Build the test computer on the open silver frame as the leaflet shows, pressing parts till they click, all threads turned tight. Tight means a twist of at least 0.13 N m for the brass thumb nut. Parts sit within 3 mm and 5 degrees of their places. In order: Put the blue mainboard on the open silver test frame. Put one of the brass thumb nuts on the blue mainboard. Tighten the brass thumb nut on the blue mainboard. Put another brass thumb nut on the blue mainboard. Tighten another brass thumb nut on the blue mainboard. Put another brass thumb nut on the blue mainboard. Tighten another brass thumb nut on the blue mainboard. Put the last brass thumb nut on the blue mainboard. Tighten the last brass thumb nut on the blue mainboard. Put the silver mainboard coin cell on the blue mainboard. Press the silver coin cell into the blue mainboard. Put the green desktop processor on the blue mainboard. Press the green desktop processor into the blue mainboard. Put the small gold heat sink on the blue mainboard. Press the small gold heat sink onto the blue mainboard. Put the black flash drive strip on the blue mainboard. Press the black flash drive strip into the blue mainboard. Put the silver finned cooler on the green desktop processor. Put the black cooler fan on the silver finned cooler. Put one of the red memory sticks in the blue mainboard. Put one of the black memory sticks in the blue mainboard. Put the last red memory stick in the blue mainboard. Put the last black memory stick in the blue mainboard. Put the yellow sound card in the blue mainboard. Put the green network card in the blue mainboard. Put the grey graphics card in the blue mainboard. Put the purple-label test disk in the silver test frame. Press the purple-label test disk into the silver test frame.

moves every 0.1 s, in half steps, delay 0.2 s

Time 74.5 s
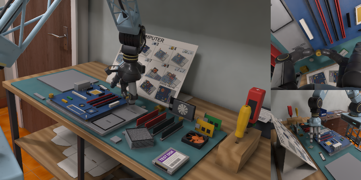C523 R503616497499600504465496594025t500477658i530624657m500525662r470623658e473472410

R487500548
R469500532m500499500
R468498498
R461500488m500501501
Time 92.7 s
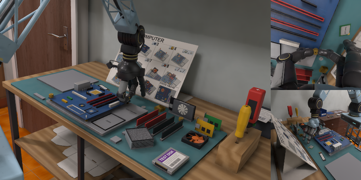C523 R503617499502600503540496591010t500482657i530596676m500515659r470594676e463471419

Ri500501500m500500499
Rt500500499m500500499
R501498499500500500500t500500499m500500499
Rt500498499i500502499m500503499r500502499
Rt500494500i500510494m500506499r500511495
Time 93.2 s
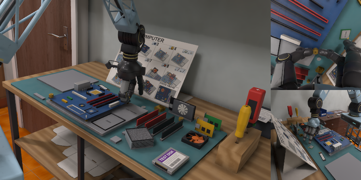C523 R503616499501600504529496596014t500479658i530596676m500517660r470594676e464471418

Rt500494500i500517490m500507499r500520489
Rt500497500i500516490m500504500
Ri500516489r500515490
Ri500513490r500512492
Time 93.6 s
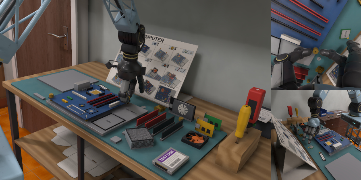C523 R503616499501600504529496596025t500475657i530608669m500523659r470608669e464471417

Rt500501501m500499501r500510493
Ri500505495r500506495
Ri500503498
Rr500502498
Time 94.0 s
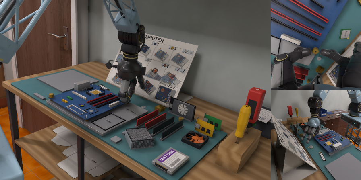C523 R503616499501600504529496596025t500475658i530623659m500523660r470623658e464471417

Rr500505496
R500494500
R500480500r500503497
R500464500
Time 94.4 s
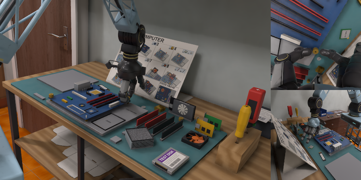C523 R503616499501600504529496596024t500475658i530625657m500522660r470623658e464471417

R503450497500504500500
R509452495501512501500
R520464489504524502500
R534480484506538503500
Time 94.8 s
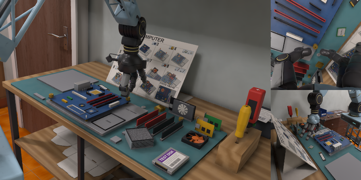C523 R503607499501600504531496595024t500475658i530625657m500522660r470625657e462468415

R547492477507552502500
R557500473510562502500
R559502472511566500500
R560504470511566497500
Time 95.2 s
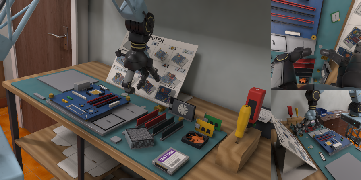C523 R512604495502600508560492580024t500475658i530625657m500522660r470625656e460466411

R559502472510566496500
R559502472510566496500
R559502472510568493500
R557502473509566492500
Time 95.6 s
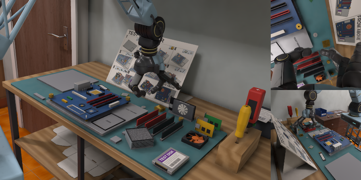C523 R525604489509599514591486540024t500475658i530625657m500522660r470625656e460465410

R556502475507566490500
R557504473506566489500
R557504473503566489500
R557504476503564489500
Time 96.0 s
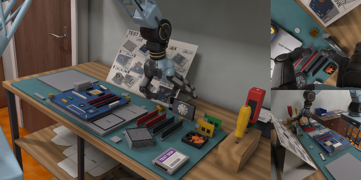C523 R538605483521597512597480490024t500475658i530625657m500522660r470625656e456465414

R557504476502564487500
R553504477500558489500
R544510483499548490500
R534522487497538491500
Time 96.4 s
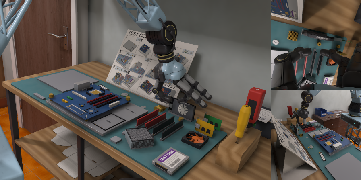C523 R550606477532595502579475445024t500475658i530625657m500522660r470625656e452469424

R523536492497526494500
R513540496499516496500
R507534496497506497500
R501520499
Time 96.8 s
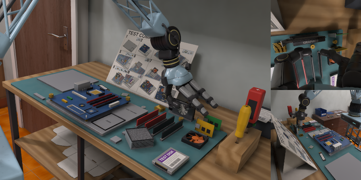C523 R557611474535593492562471427024t500475658i530625657m500522660r470625656e451476435

R500508500
R499502499500500500500
hold
hold
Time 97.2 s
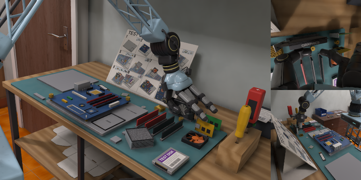C523 R557615474536593491560470426024t500475658i530625657m500522660r470625656e452479439

R500510500
R500520500
R499528501
R499530501
R500526500
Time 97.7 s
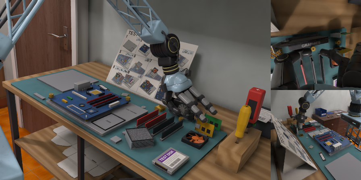C523 R557617474536593491560470426024t500475658i530625657m500522660r470625656e452480440

R500520500
hold
hold
hold
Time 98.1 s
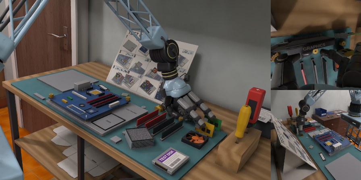C523 R557622475535593491560470426023t500476658i530625657m500522660r470625656e454482442

R503512497t500498501
R506516497t500501501m500498500
Rt500504501m500495500
Rm500495500
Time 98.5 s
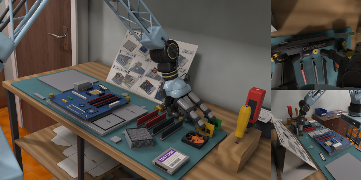C523 R557622475535593492560471426022t500477657i530625657m500522660r470625656e454482441

Rt500505501m500495500
Rm500498500
Rm500501500
Rt500505500m500501500
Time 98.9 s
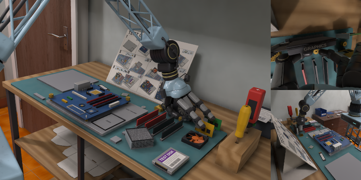C523 R557622475534594493561472426016t500479658i530625657m500518660r470625656e455482440

hold
Rt500506500
Rt500501499m500499499
Rt500502499i500498502m500495498r500498502
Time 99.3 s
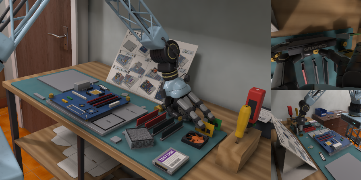C523 R557622475534594493561472426015t500480658i530625657m500518660r470625656e455482440

Rt500504497i500494505m500492496r500493506
Rt500506498i500493506m500491496
Ri500492506r500492506
Ri500492506r500492506
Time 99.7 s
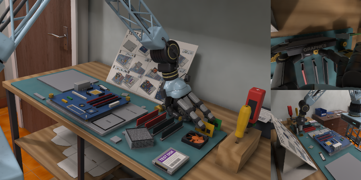C523 R557622475534594493561472426013t500480658i530623659m500516660r470623658e455482441

Ri500492506r500492506
Rt500507497i500492505r500492505
R504510493i500492505r500492505
R504500493i500492505m500494498r500492505
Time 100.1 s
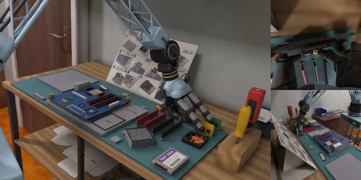C523 R557622475534594493561472426012t500480658i530613666m500515659r470613666e455482441

R503486494i500492505r500492505
R499466499i500492504r500492505
R492450500t500505497m500496498r500493504
R477454497t500503498i500498501m500498499r500497501
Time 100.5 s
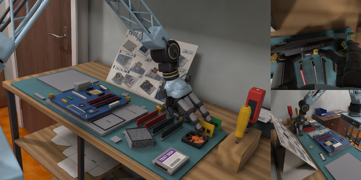C523 R558621474535593492560471426012t500480658i530604672m500516659r470604672e454482441

R456466492i500502499r500501499e464466476
R427480487i500503498m500497499r500504497
R403490479i500504498r500505497
R387496477499500499500
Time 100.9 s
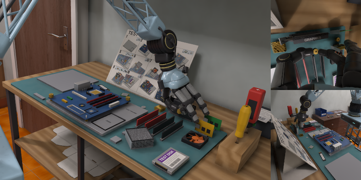C523 R552612473536593491560470426013t500481658i530599674m500517660r470598675e448476437

R382500474t500504498i500501499m500495498r500501500
R382500474i500497502r500497502
R385500474497502500500t500505497i500495502m500493497r500495503
R389502476t500506497i500495503r500494503e447470459
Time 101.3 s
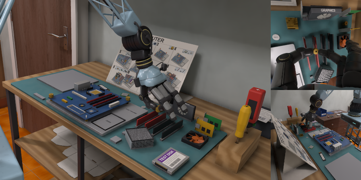C523 R529611469537593492560469426013t500481658i530603673m500517660r470603672e432467431

R390502477i500496502m500492497e462468451
R395500476i500497501r500497501e455474455
R392500479i500497501r500498501
R394500479
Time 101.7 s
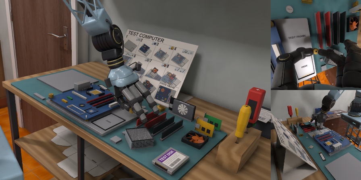C523 R505611463537592491559469426012t500481658i530597675m500516660r470597675e418461423

R397500476
R403502479
R418502484
R442500489496502501500
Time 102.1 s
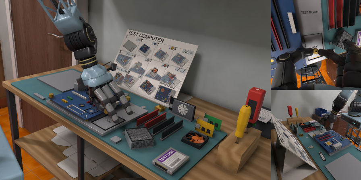C523 R482611459537592491559469426012t500481658i530595676m500516660r470595676e407456414

R463500493
R479502495
Rm500494498r500499500
Rt500504497m500497499
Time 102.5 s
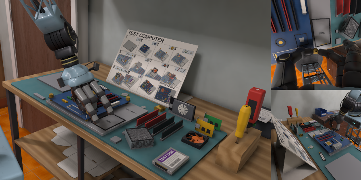C523 R469611456537592489559467426012t500481658i530595676m500516660r470595676e401454409

R501498501i500504498m500498499r500504498
Ri500506497r500507497
R500500500i500507496m500497499r500508496
R497502500504500502500t500503498i500506497r500506497
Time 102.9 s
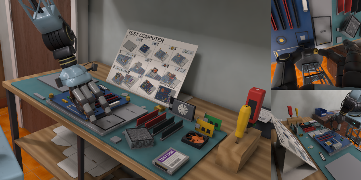C523 R468611456537592489559467426013t500481658i530595676m500517660r470595676e401454408

R497506500
R499514499504498502500
R500520500
R500516500500500500500i500501499m500496498r500501499
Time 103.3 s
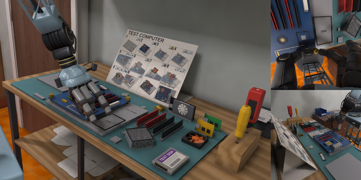C523 R467612456536593490559469425013t500481658i530603672m500517661r470603672e401454408

R499508499
Rm500496499
Rt500504498i500499501m500495498r500499501
Ri500496503m500494498r500496502
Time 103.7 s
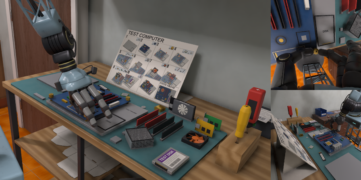C523 R467615456536593491560470426013t500481657i530604671m500517660r470604672e401455411

Rt500505498i500494503m500493498r500494503
R500500500i500493503r500493503
Ri500494503
Rr500496502
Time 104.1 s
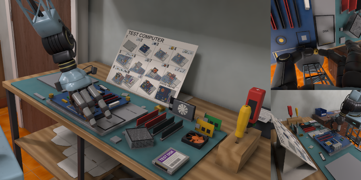C523 R467615456536593491560470426012t500481658i530600674m500517660r470600674e401455411

hold
R500500500
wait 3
Rt500504498m500495498
Rt500501499m500498499
Rt500499500m500501500
hold
Rt500498500m500501500
Rm500501500
Rt500496500m500503500
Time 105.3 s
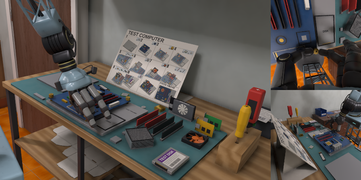C523 R467614456536593491560470426015t500480658i530595676m500518660r470595676e401455411

Rm500504500
Rt500497500m500504500
Rt500497500m500501500
R500500500500500503500
R501504499503502511500e521496496
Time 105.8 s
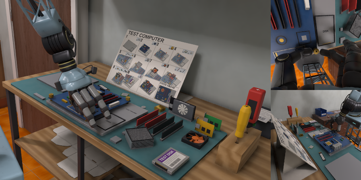C523 R467614456536593491560470426021t500478657i530595676m500522660r470595676e401455411

R503506497505504520500t500498501
R504504496505504526500e548494490
R506504497505504528500
R503504500505502528500e548498496
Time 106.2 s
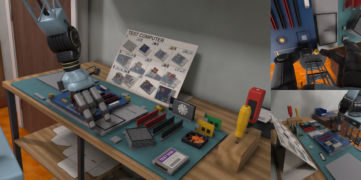C523 R467615456526596493561478424022t500476657i530595676m500522660r470595676e405454410

R504502499506502527500t500499501
R503502500505502523500
R507500504504500516500t500500501i500502499r500502499
R514500512501500507500t500501500i500515492r500515492
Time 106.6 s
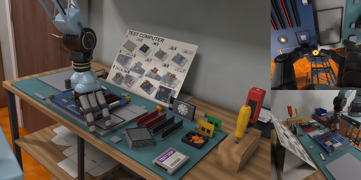C523 R467616456507600496562492422023t500475658i530595676m500522660r470595676e415454408

R511500520i500519489r500517491
R496500531i500522486r500516490
R484500518i500515489r500515490
R479500490i500510492r500512491
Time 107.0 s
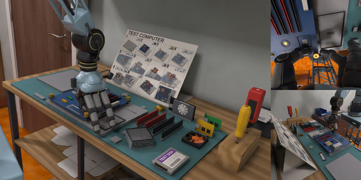C523 R469616459502600497562496422023t500476658i530610668m500522660r470609669e419455410

R475500474r500509493
R464500476m500497499
R480500473m500495499
R517500457m500493498r500503497
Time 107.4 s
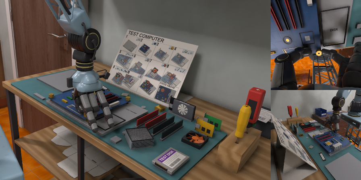C523 R465616457502600497562496422027t500476658i530622659m500526661r470620661e418454409

R536500466m500496499
R531500498i500501499m500499500
R531500523t500502499m500501500r500503497
R540502522t500504498i500501499r500503497
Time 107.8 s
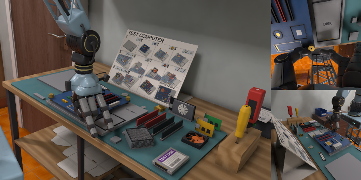C523 R466616451502600497563497422024t500473659i530623658m500520660r470619662e419452404

R522500526t500506498r500503497
R485500539t500507497r500503498
R464500532
R469500499t500501500r500505496
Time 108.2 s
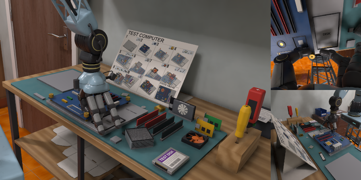C523 R471616457502600497562496422023t500475658i530624657m500521660r470617664e421454409

R474498478t500499501r500506495
R464500476
R481500474m500495498
R517500457m500494498
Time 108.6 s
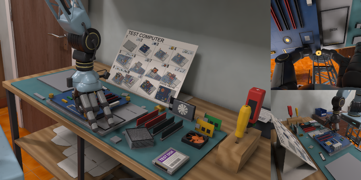C523 R465616457502600497562496422026t500477658i530624657m500526661r470623659e418454408

R536500466
R531500501m500499500
R531500523i500501500m500501500
R540502522t500504498e508512531
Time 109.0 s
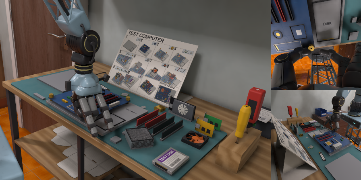C523 R466616451502600497563497422024t500473659i530624657m500521660r470623658e419452404

R522500526t500506497e499512528
R485500539t500508497
R464500532t500505498i500501499
R469500499t500501500i500502498
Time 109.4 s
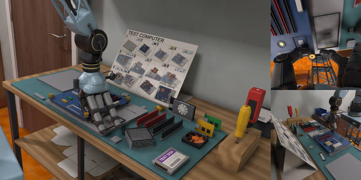C523 R471616457502600497562496422023t500475658i530623658m500522660r470623658e420454410

R474500478
R464500476t500498501
R481500474m500495499
R515500458m500494498
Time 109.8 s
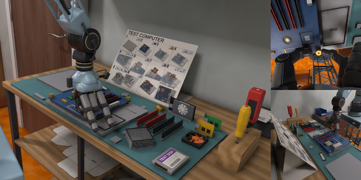C523 R465616457502600497562496422025t500477657i530623659m500526661r470623658e417454409

R538500467
R533500499m500499500
R531500523t500502499m500501500
R538502522t500505499
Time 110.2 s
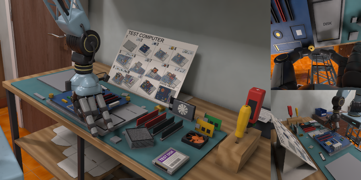C523 R466616451502600497563497422025t500473659i530623659m500521659r470623658e418453405

R522500526t500507498
R486500541t500508497
R465500533t500505498
R469500499t500501500
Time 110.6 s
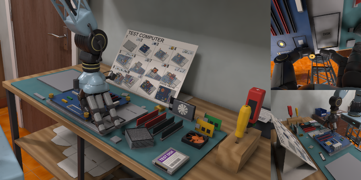C523 R471616457502600497562496422023t500475658i530623659m500522660r470623658e420455410

R472498477t500499500
R462500475m500497500
R480500473t500498500m500495499
R518500458m500494498
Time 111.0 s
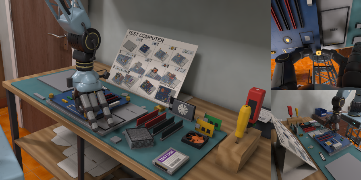C523 R465616457502600497562496422025t500478658i530623659m500526661r470623658e417454409

R538500467m500497499
R531500501m500499500
R531500523t500502500m500501500
R539502521t500505499
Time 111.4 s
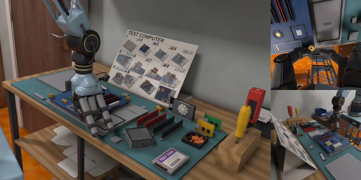C523 R466616451502600497563497422025t500473658i530623659m500521660r470623658e418453405

R522502526
R485502539t500508498
R464500532
R469498499t500501499
